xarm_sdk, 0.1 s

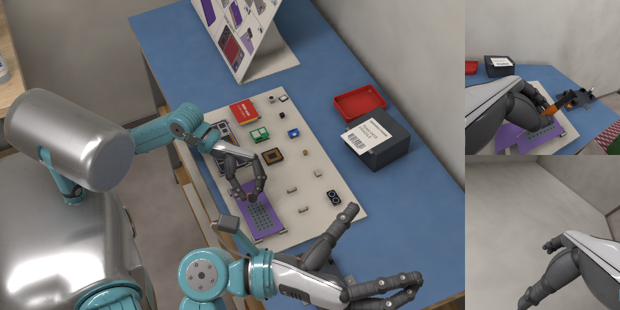R 439 -426 600, 98 15 15, 15 -99 -4, 96, tips 15 -12 123, 21 106 124, 4 106 125. L 433 58 99, -13 -79 -60, -99 15 2, 10, tips 16 -33 124, 21 -58 125, 4 -59 125. Base. Camera 171 -765 1305, 17 61 -78, 92 -38 -9
right.set_servo_cartesian([439.3, -426.4, 600.2, -16.3, -81.1, -155.0])
right.set_gripper_position(850)
right.move_thumb(15.0, -12.0, 123.1)
right.move_index(21.2, 105.6, 124.3)
right.move_middle(4.0, 106.3, 125.3)
left.set_servo_cartesian([433.3, 57.8, 99.5, 178.4, -53.1, -97.5])
left.set_gripper_position(92)
left.move_thumb(15.6, -33.2, 124.3)
left.move_index(21.4, -58.1, 125.3)
left.move_middle(4.3, -59.3, 125.2)
base.move(0.0, 0.0, 0.0)

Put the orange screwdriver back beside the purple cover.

right.set_servo_cartesian([439.3, -426.6, 600.1, -16.3, -81.1, -155.0])
left.set_servo_cartesian([461.6, 57.5, 96.3, 178.1, -40.8, -95.3])
left.set_gripper_position(0)
left.move_thumb(18.0, -51.9, 117.6)
left.move_index(20.7, -44.8, 120.4)
left.move_middle(4.6, -53.4, 122.6)
